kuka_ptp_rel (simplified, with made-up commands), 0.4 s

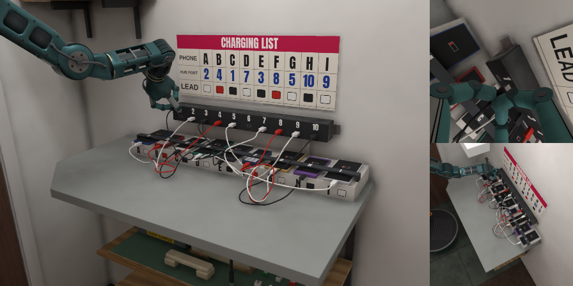R joints -9 43 53 38 -91 31, 679 195 171, 58 31 -75, 74 -59 33, 9, tips 0 -17 136, -3 -2 128, -15 9 137. Torso joints 815. Base. Camera 146 -1018 491, 46 82 -33, 87 -50 -3

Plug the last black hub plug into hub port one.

PTP_REL {A1 -0.05, A2 0.39, A3 -0.77, A4 0.20, A5 0.34, A6 0.25}
GRIP(0.0)
SET_thumb({thumb_x 0.0, thumb_y -4.9, thumb_z 4.0})
SET_index({index_x 5.7, index_y 3.7, index_z 4.8})
SET_middle({middle_x -6.0, middle_y 4.0, middle_z 6.0})
